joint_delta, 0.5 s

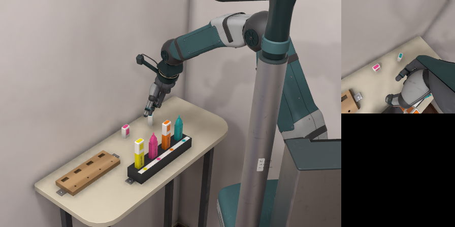R joints -35 28 99 37 64, 502 354 135, -33 43 -84, 83 -30 -48, 24, tips 15 20 125, 15 74 126, 6 44 74. Torso joints 574. Base. Camera -905 455 1083, 82 -10 -56, -10 -99 3

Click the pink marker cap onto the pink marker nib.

R482574405592929501t500500500i500500500m500500500 B500500500
